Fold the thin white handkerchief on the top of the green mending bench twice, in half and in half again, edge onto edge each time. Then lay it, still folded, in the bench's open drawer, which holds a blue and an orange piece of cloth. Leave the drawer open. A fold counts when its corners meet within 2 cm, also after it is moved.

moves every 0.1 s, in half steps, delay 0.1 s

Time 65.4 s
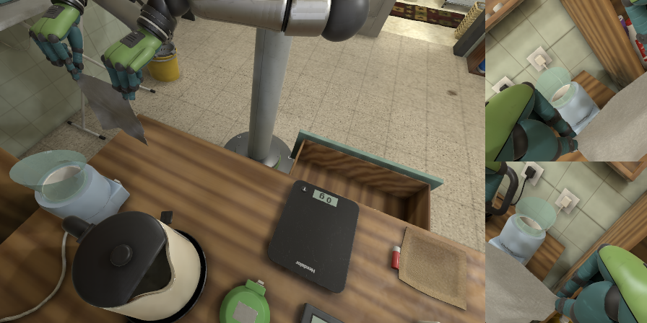C557 R401580364496595469475469408000t513541625i517551626m507545563r489543556l478542551e425601458 L436582348478595478557531576000t513461626i517451625m507455563r490457556l478459551e547547369

L498498498500500500500
L500500500
R500500500
hold
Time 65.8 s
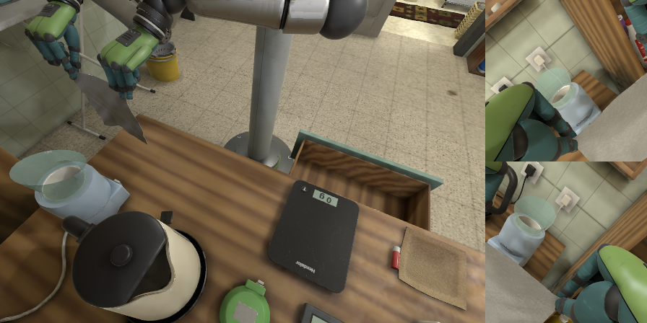C557 R401580364496595469475469408000t513541625i517551626m507545563r489543556l478542551e425601458 L436582348478595478557531576000t513460626i517451625m507455563r490457556l478459551e547546369

hold
hold
hold
hold
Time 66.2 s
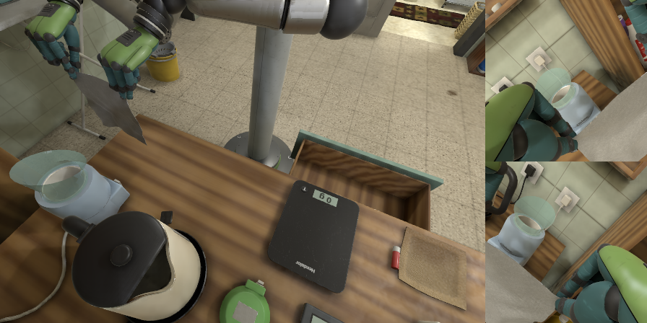C557 R401580364496595469475469408000t513541625i517551626m507545563r489543556l478542551e425601458 L436582348478595478557531576000t513460626i517451625m507455563r490457556l478459551e547546369

hold
hold
hold
hold
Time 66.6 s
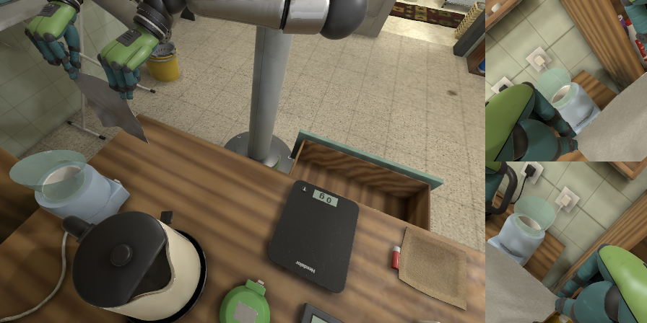C557 R401580364496595469475469408000t513541625i517551626m507545563r489543556l478542551e425601458 L436582348478595478557531576000t513460626i517451625m507455563r490457556l478459551e547546369

hold
hold
R499512494 L497512495
R496526491 L494526491
R499540496 L497540496
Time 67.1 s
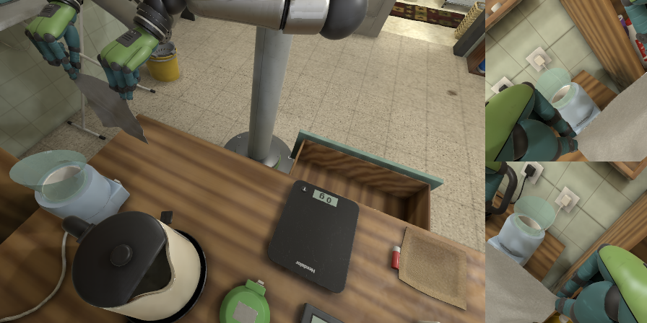C557 R400582363496595469475469408000t513541625i517551626m507545563r489543556l478542551e426602459 L435583347478595478557531576000t513460626i517451625m507455563r490457556l478459551e547548369

R504548509498500500500 L504550507498500502500
R511546524496500501500 L511548524e512526499
R518540537496500501500 L518542539496500503500e516520499
R522536544494500501500 L522536544
